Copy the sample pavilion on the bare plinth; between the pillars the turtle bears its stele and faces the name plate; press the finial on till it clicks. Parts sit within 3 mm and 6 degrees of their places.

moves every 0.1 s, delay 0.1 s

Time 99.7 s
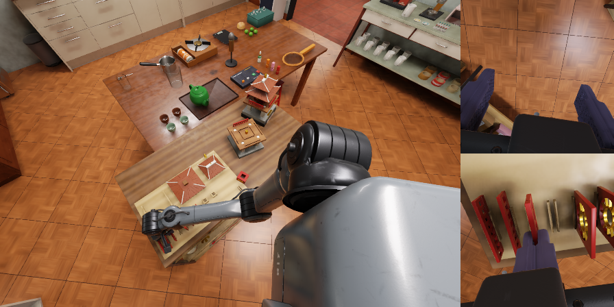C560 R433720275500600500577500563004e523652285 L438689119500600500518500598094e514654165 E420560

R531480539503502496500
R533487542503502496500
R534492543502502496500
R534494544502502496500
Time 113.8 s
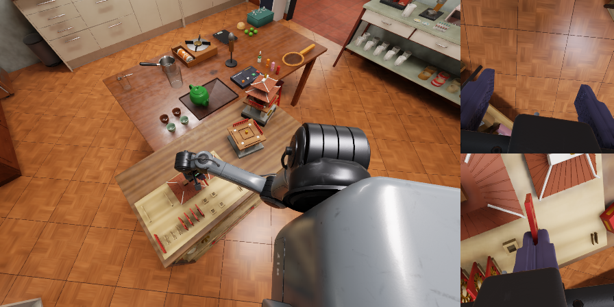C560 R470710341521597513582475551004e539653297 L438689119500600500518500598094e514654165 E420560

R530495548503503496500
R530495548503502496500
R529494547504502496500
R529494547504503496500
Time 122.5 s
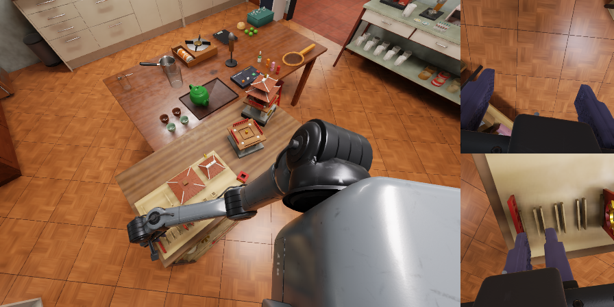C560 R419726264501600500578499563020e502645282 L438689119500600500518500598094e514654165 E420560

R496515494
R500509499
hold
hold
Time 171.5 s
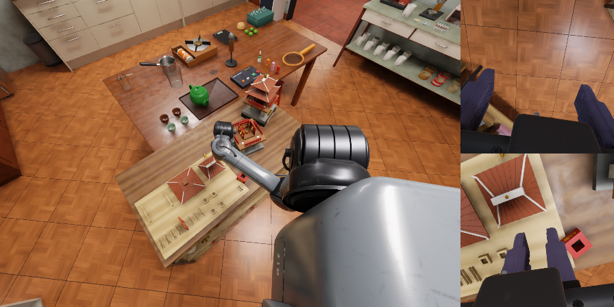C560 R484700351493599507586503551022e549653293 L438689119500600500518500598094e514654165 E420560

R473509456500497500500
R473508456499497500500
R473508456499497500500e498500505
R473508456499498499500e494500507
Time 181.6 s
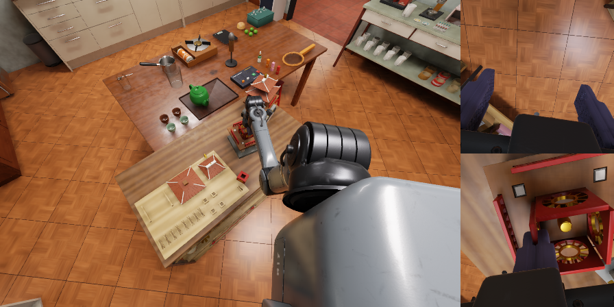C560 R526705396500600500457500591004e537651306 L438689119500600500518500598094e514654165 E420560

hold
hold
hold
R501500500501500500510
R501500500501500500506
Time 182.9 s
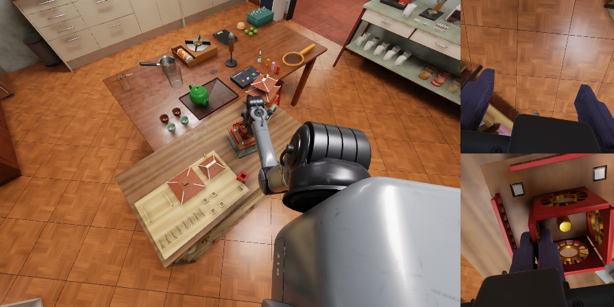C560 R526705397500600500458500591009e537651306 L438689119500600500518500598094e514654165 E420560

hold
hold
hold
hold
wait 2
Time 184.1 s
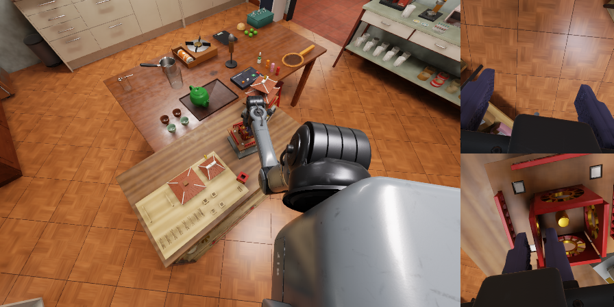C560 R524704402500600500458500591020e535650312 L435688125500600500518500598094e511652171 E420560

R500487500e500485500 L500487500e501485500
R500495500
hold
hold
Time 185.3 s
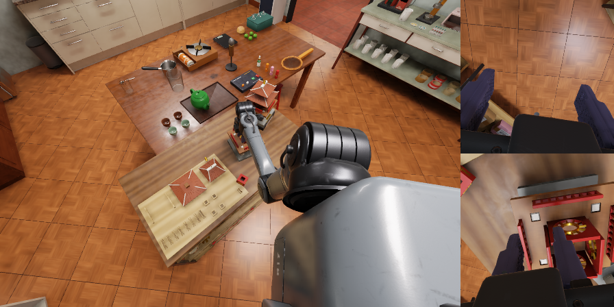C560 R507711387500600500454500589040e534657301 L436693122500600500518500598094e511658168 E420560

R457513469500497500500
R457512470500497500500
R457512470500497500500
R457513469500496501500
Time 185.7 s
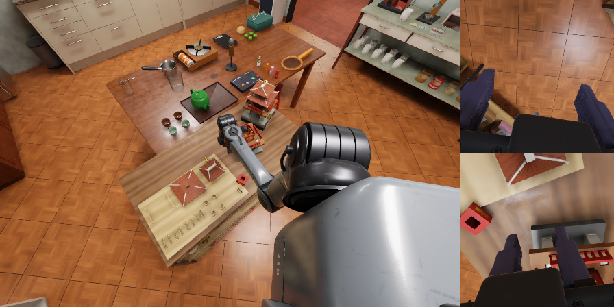C560 R488717373501600500449500586040e534658295 L436694122500600500518500598094e511658168 E420560

R457513469500496501500
R457512469499497500500
R457512470499497500500
R457512470500496501500
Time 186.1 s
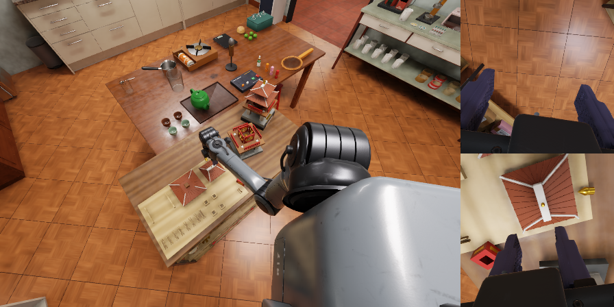C560 R469722359501600500445501583040e530658294 L436694122500600500518500598094e511658168 E420560

R457512469500496501500
R457512469500497500500
R457513470500497500500
R459514471500497501500
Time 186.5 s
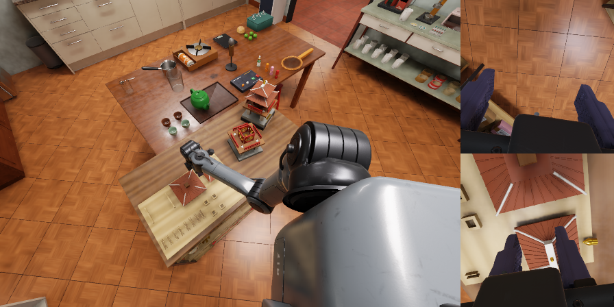C560 R449728346501600500440501580040e522656295 L436694122500600500518500598094e511658168 E420560

R465517474500497501500
R472520480500497500500
R484519489
R495515496
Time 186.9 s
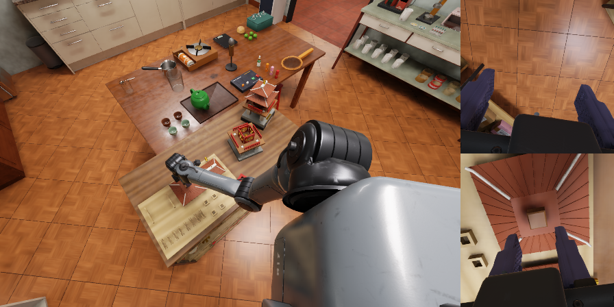C560 R437736337501600500437500578040e513654296 L436693122500600500518500598094e511658168 E420560

R500509499
hold
hold
hold
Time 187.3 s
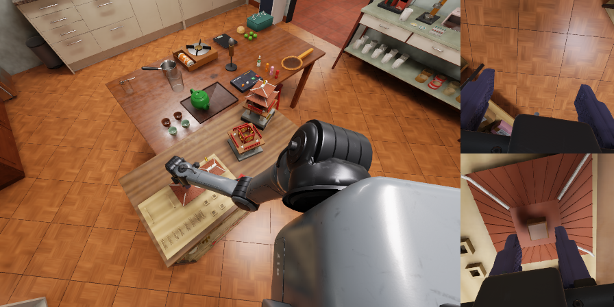C560 R437739337500600500437500578040e512654296 L436693122500600500518500598094e511658168 E420560

R500509500
R498518500
R498518500500499501500
R499513500
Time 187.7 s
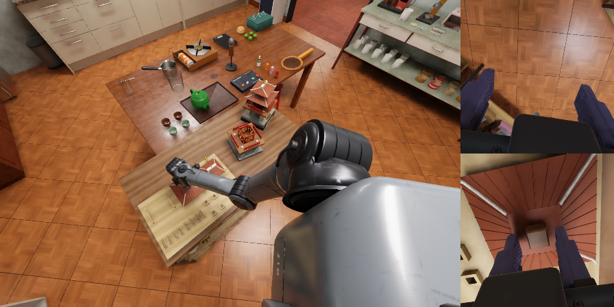C560 R436745336500600500437500577040e509653297 L436693122500600500518500598094e511658168 E420560

R501507500500500500500
hold
hold
hold
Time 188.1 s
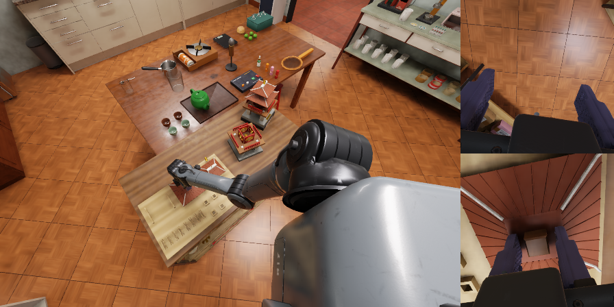C560 R437746337500600500437500578040e508652297 L436694122500600500518500598094e511658168 E420560

R500500499500500500460
hold
R500500500
hold
hold
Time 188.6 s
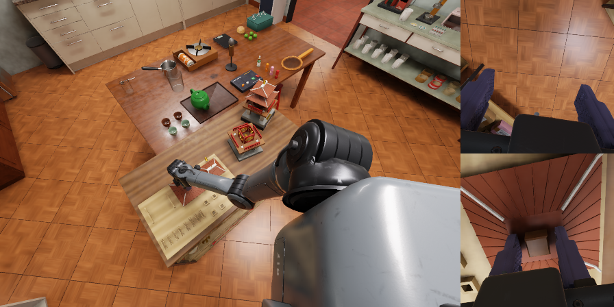C560 R437746336500600500437500578029e508652297 L436694122500600500518500598094e511658168 E420560

hold
hold
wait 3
R500488500
R501475501
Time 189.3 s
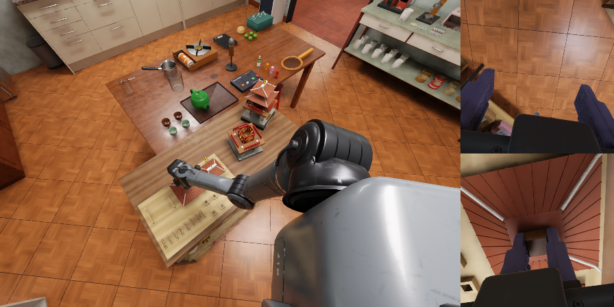C560 R437746336500600500437500578023e509653297 L436694122500600500518500598094e511658168 E420560

R505464505
R512458511
R521461519500502500500
R529468525500503499500
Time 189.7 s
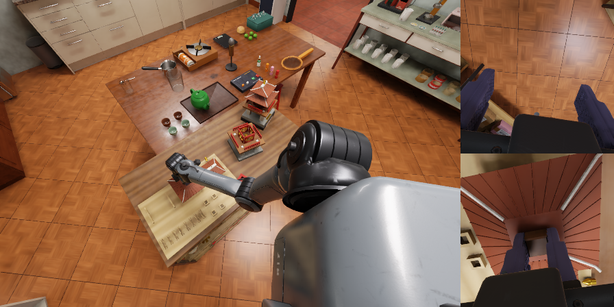C560 R440729340499600500437500578023e519656296 L436693122500600500518500598094e511658168 E420560

R534475529499503499500
R536480531500504500500
R537484532500504500500
R538486532500503499500
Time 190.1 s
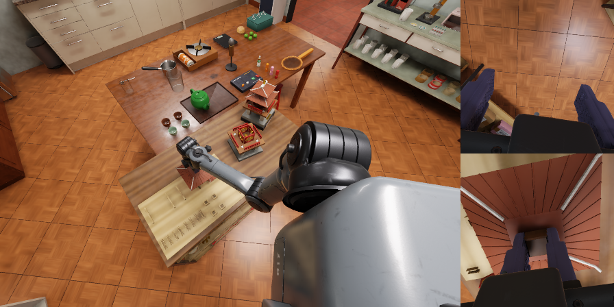C560 R458718354500600500442500582023e526657296 L436693122500600500518500598094e511658168 E420560

R538487532500503499500
R538487533500503500500
R538487532500503500500
R538487532501503500500
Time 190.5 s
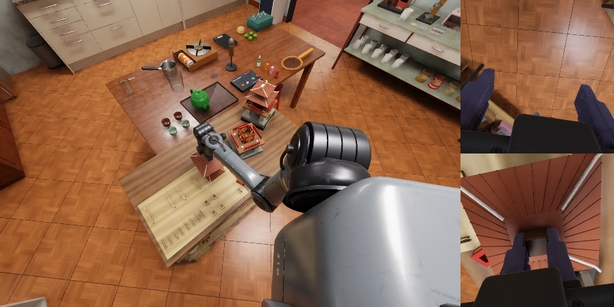C560 R475712369500600499446501584023e530657297 L436693122500600500518500598094e511658168 E420560

R538486533501503500500
R539487533500504499500
R538486533500504499500
R537486532500503500500
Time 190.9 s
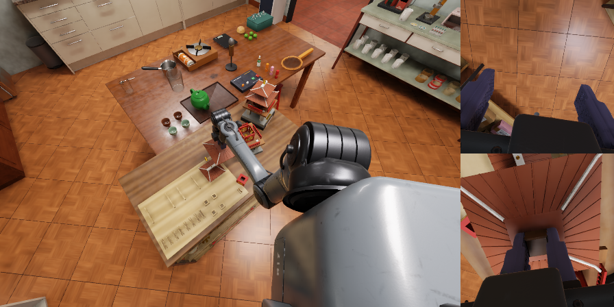C560 R492706384500600500450500587023e531657302 L436693122500600500518500598094e511658168 E420560

R538487532500503500500
R538487532500503500500
R538487533501503499500
R537489532501503499500
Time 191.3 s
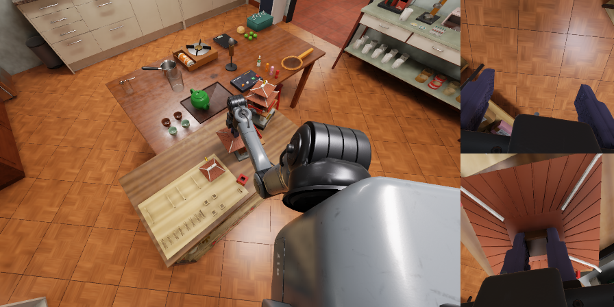C560 R507701396500600499454500589023e531655311 L436693122500600500518500598094e511658168 E420560

R531496527500503500500
R523504520
R513510511
R505511503
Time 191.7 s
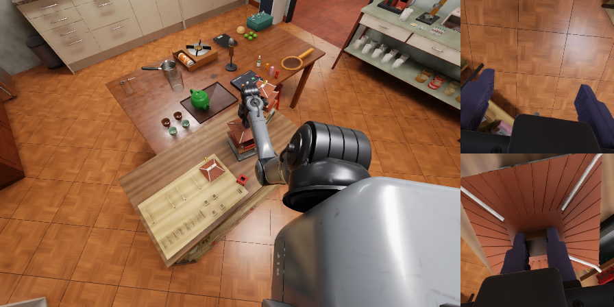C560 R519701407500600499457500590023e532652318 L436694122500600500518500598094e511658168 E420560

R501507500
R500502500500501500500
hold
hold
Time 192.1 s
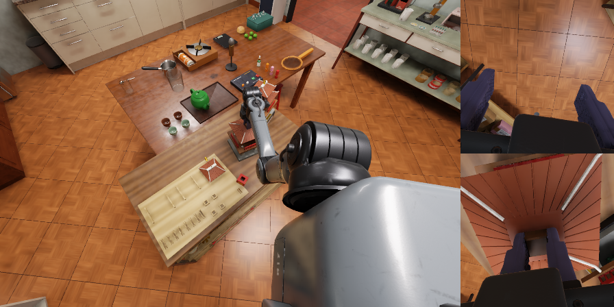C560 R520704407500600499458500591023e533652318 L436693122500600500518500598094e511658168 E420560

hold
R499503500
R499506500
R500506500
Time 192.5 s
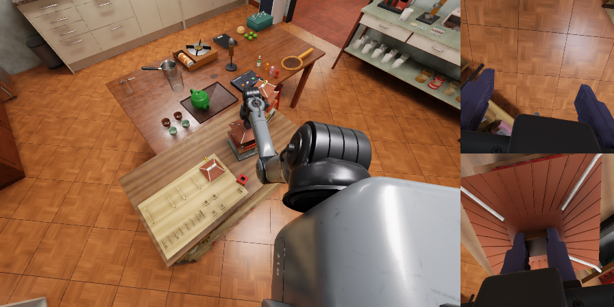C560 R520706407500600500458500591023e533653318 L436693122500600500518500598094e511658168 E420560

R500504500
R500503500
R500504500
R500504500
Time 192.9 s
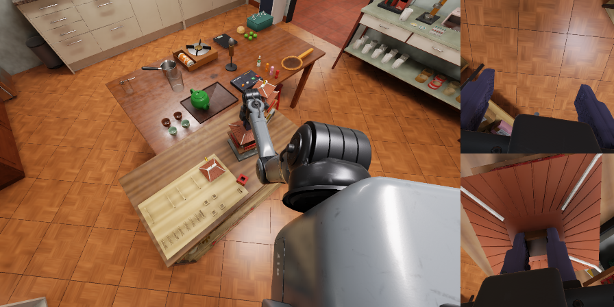C560 R520707407500600499458500591023e533653318 L436693122500600500518500598094e511658168 E420560

R500503501
hold
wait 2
R501501500500500500516
hold
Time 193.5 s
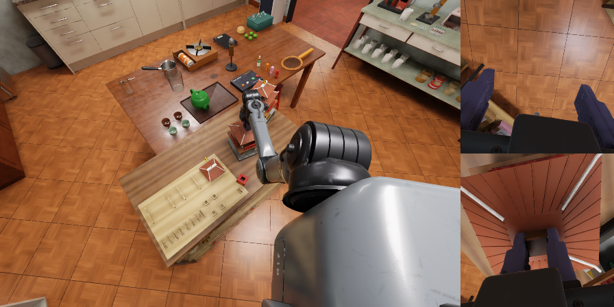C560 R520708407500600500458500591023e533653318 L436694122500600500518500598094e511658168 E420560

R500501499
hold
hold
hold
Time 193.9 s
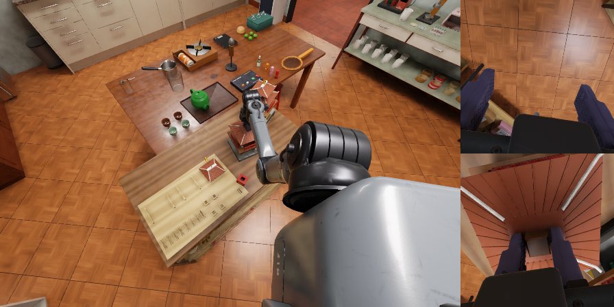C560 R520708407500600500458500591039e533653317 L436694122500600500518500598094e511658168 E420560

hold
hold
R500494500
R500488500
R500484501
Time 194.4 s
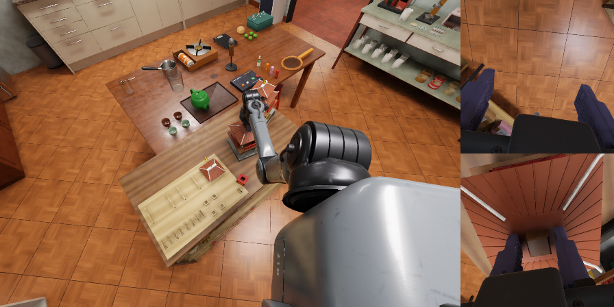C560 R520706407500600500458500591039e533653317 L436693122500600500518500598094e511658168 E420560

R500484500
R500490500
R500497500
hold
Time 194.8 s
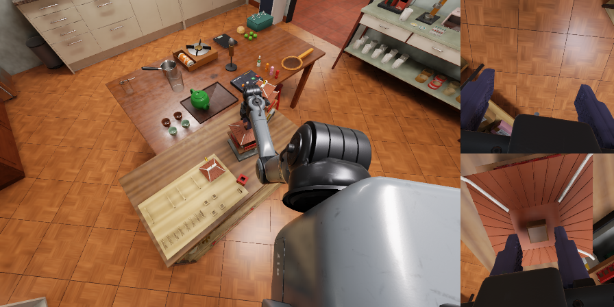C560 R520701407500600500458500591039e532652318 L436694122500600500518500598094e511658168 E420560

hold
B501500500
B507503500
B518508500
B530513500
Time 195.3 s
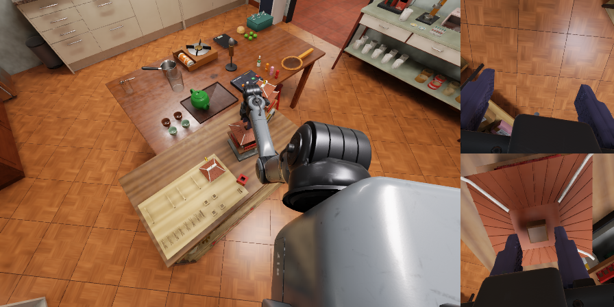C560 R519701407500600500458500591039e529652317 L435694121500600500518500598094e508658167 E420560

B540517500
B548520500
B554523499
B555524499
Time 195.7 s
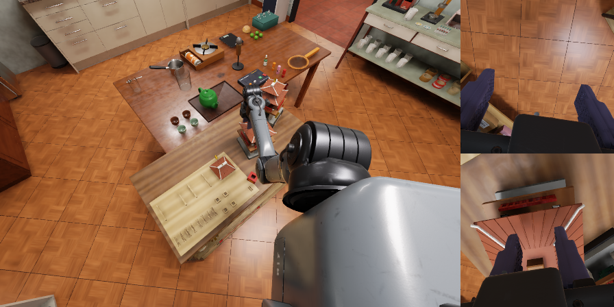C560 R517697406500600500457500590039e526649315 L433690120500600500518500598094e505654165 E420560

B554523500
B549520500
B541517500
B532514500
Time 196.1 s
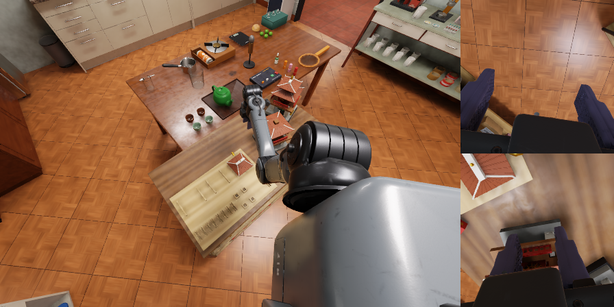C560 R518694409500600500458500591039e528645319 L432686124500600500519500598094e506651169 E420560

B521509500
B509504500
hold
hold
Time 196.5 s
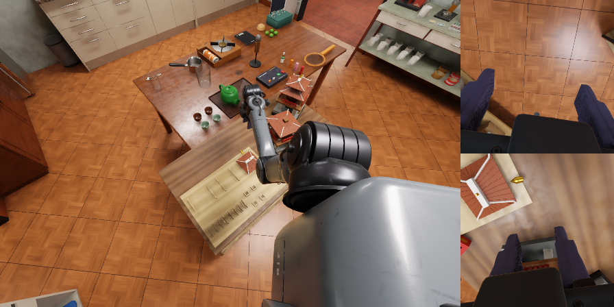C560 R526701407500600500458500591039e538652317 L440693122500600500518500598094e516658167 E420560

hold
hold
hold
hold
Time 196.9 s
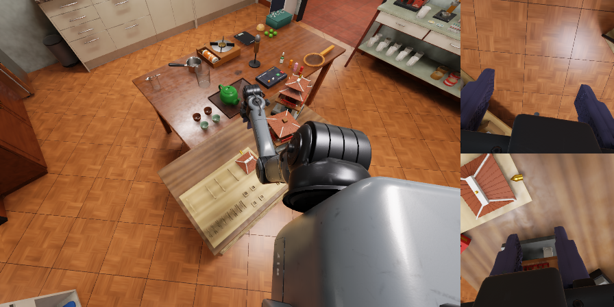C560 R525701407500600500458500591039e537652317 L440693122500600500518500598094e515658167 E420560

R506499494500502500529
R514499487499505501500
R523509479498511501500
R529520474498516501500
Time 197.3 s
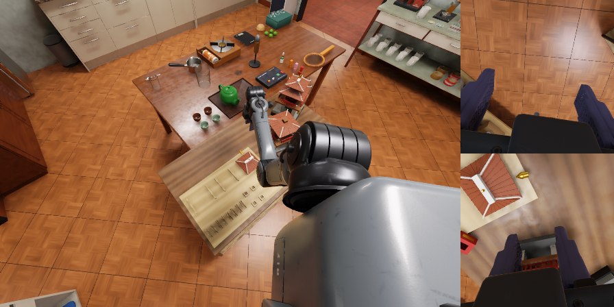C560 R533703400498600498470501595062e539654312 L440693122500600500518500598094e515658167 E420560

R532526470498517502500
R532527470498517502500
R532526471497518501500
R532526471497518501500
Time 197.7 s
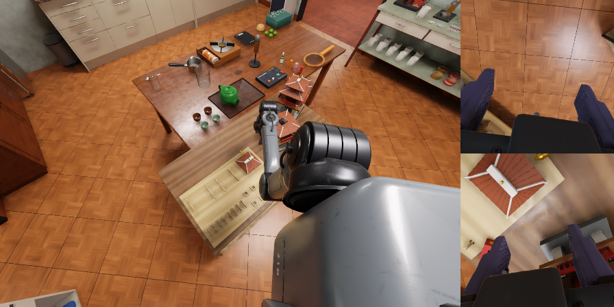C560 R545714388495600496493504600068e540657300 L440693122500600500518500598094e515658167 E420560

R532526470497518501500
R532526470497517501500
R532526471497517501500
R532527470497518501500
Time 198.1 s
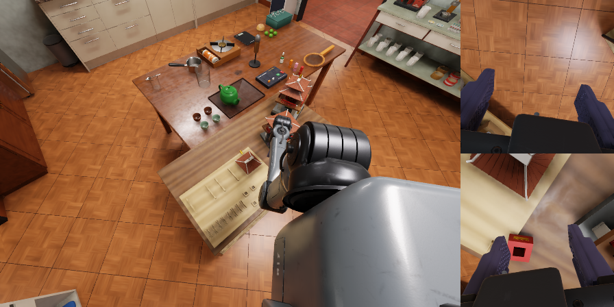C560 R560725375491599493520509598068e538657293 L440693122500600500518500598094e515658167 E420560

R532528470496518500500
R531528472496517500500
R525527478497515500500
R518526484497512500500
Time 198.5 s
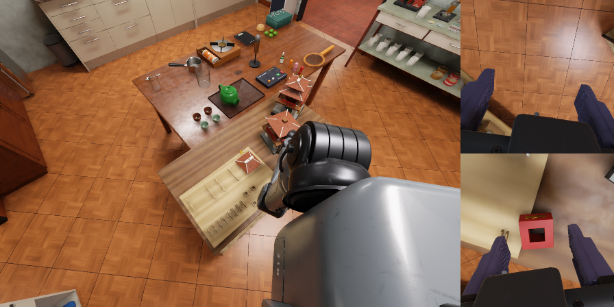C560 R574740362488599490546515587068e538657292 L440693122500600500518500598094e515658167 E420560

R510522491498507500500
R504516497
R500508500
R500502500
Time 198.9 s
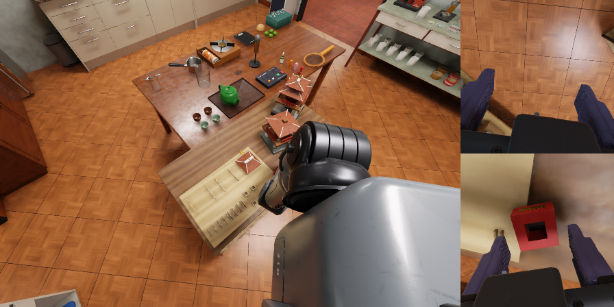C560 R576745360487599489550516585068e539657294 L440693122500600500518500598094e515658167 E420560

hold
hold
R497511499
R495520497501500500500
R495520497
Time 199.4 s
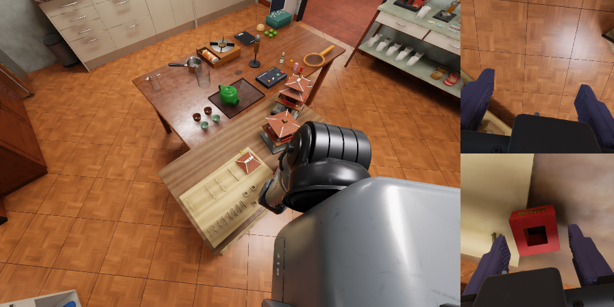C560 R574750360487599490550515585068e539657295 L440693122500600500518500598094e515658167 E420560

R497515498
R499508500
hold
hold
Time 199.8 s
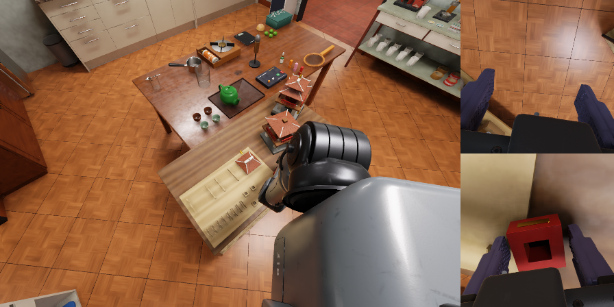C560 R574754359487599490550515585068e539657296 L440693122500600500518500598094e515658167 E420560

R500500500
R500500500500500500460
R500500500500500500460
R500500500500500500460
hold
R500500500500500500460
R500500500500500500490
